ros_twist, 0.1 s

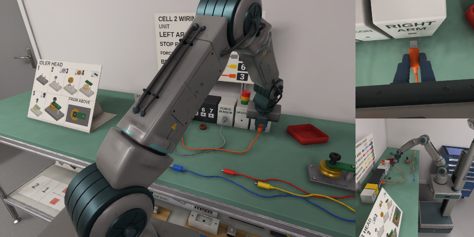R 660 -257 48, 42 -3 -91, -6 -100 1, 16. Base. Camera -127 -187 468, 84 30 -46, 32 -95 -2

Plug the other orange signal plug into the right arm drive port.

twist: {linear: {x: 0.025, y: -0.010, z: 0.005}, angular: {x: 0.00, y: 0.00, z: 0.00}}
gripper: {position: 0.000}
cmd_vel: {linear: {x: 0.000, y: 0.000}, angular: {z: 0.00}}
